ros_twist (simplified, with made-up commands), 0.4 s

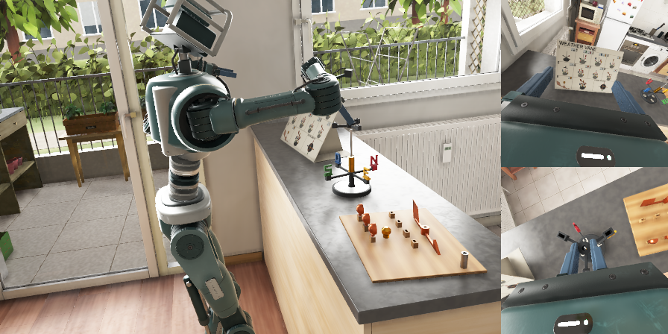R 539 -61 255, 52 -15 -84, -27 -96 0, 22. L 275 554 371, 95 -7 -29, -7 -100 -1, 110. Base. Camera -75 -1347 612, 19 92 -33, 97 -23 -9

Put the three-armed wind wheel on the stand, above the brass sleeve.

right_twist: {linear: {x: 0.005, y: -0.002, z: -0.024}, angular: {x: 0.00, y: 0.00, z: 0.00}}
right_gripper: {position: 0.000}
left_twist: {linear: {x: 0.000, y: 0.000, z: 0.000}, angular: {x: 0.00, y: 0.00, z: 0.00}}
left_gripper: {position: 0.110}
cmd_vel: {linear: {x: 0.000, y: 0.000}, angular: {z: 0.000}}
